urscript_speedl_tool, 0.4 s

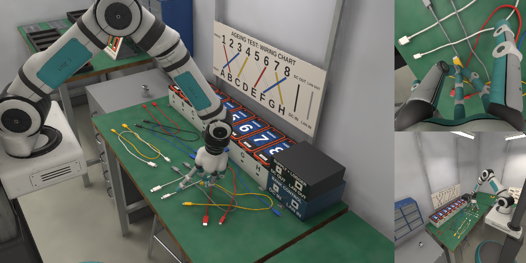R 23 800 882, -15 98 14, 73 21 -65, 2, tips 0 -6 143, 93 -30 144, 8 6 145, -8 6 145, -99 -32 140. Base. Camera 861, -1 57 82, 100 1 0

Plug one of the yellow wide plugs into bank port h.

speedl(in_tool([0.051, 0.039, -0.019, -0.14, 0.62, 1.07]), a=5)
rq_move(255)
set_thumb([0.000, 0.000, 0.000])
set_index([0.000, 0.000, 0.000])
set_middle([0.000, 0.000, 0.000])
set_ring([0.000, 0.000, 0.000])
set_little([0.000, 0.000, 0.000])
set_base([0.000, 0.000, 0.000])
